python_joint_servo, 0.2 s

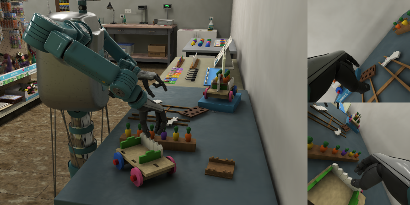R joints 49 106 -76 101 142 -32 -72, 341 -522 976, 6 0 -100, 85 53 5, 22, tips 15 28 124, 23 65 125, 7 66 125. L joints 45 24 -86 127 -23 -81 66, 399 -17 966, 52 -12 -85, -76 40 -52, 42, tips 15 -8 124, 15 -86 125, 6 -43 74. Torso joints 364. Base. Camera 285 -1472 1403, 6 95 -32, 100 -6 0
right.servo_j([0.849, 1.856, -1.319, 1.760, 2.475, -0.563, -1.251])
right.gripper.move(0.022)
right.move_thumb(0.015, 0.028, 0.124)
right.move_index(0.023, 0.065, 0.125)
right.move_middle(0.007, 0.066, 0.125)
left.servo_j([0.781, 0.423, -1.508, 2.218, -0.406, -1.414, 1.156])
left.gripper.move(0.042)
left.move_thumb(0.015, -0.008, 0.124)
left.move_index(0.015, -0.086, 0.125)
left.move_middle(0.006, -0.043, 0.074)
torso.move(0.364)
base.move(0.000, 0.000, 0.000)

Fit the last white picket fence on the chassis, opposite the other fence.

right.servo_j([0.848, 1.855, -1.319, 1.759, 2.474, -0.562, -1.252])
right.move_middle(0.008, 0.066, 0.125)
left.servo_j([0.828, 0.577, -1.470, 2.302, -0.096, -1.313, 1.068])
left.move_thumb(0.015, -0.007, 0.124)
left.move_middle(0.006, -0.043, 0.073)
